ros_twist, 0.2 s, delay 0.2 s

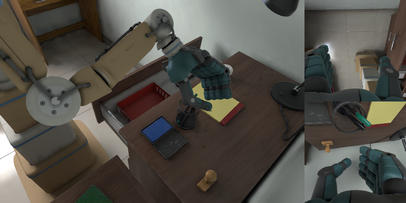R 456 -639 399, 23 -72 -66, 97 11 22, 24, tips 0 -26 180, 43 24 183, 14 24 183, -14 24 183, -43 24 183. L 654 241 447, 0 0 -100, 0 -100 0, 156, tips 0 97 180, 43 -93 183, 14 -93 183, -14 -93 183, -43 -93 183. Camera 38 -837 863, 44 49 -75, 76 -65 2

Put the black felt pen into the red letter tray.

right_twist: {linear: {x: 0.071, y: 0.073, z: -0.044}, angular: {x: -0.02, y: 0.32, z: -0.60}}
right_gripper: {position: 0.025}
right_thumb: {thumb_x: 0.000, thumb_y: 0.000, thumb_z: 0.000}
right_index: {index_x: 0.000, index_y: 0.000, index_z: 0.000}
right_middle: {middle_x: 0.000, middle_y: 0.000, middle_z: 0.000}
right_ring: {ring_x: 0.000, ring_y: 0.000, ring_z: 0.000}
right_little: {little_x: 0.000, little_y: 0.000, little_z: 0.000}
left_twist: {linear: {x: 0.000, y: 0.000, z: 0.000}, angular: {x: 0.00, y: 0.00, z: 0.00}}
left_gripper: {position: 0.156}
left_thumb: {thumb_x: 0.000, thumb_y: 0.000, thumb_z: 0.000}
left_index: {index_x: 0.000, index_y: 0.000, index_z: 0.000}
left_middle: {middle_x: 0.000, middle_y: 0.000, middle_z: 0.000}
left_ring: {ring_x: 0.000, ring_y: 0.000, ring_z: 0.000}
left_little: {little_x: 0.000, little_y: 0.000, little_z: 0.000}
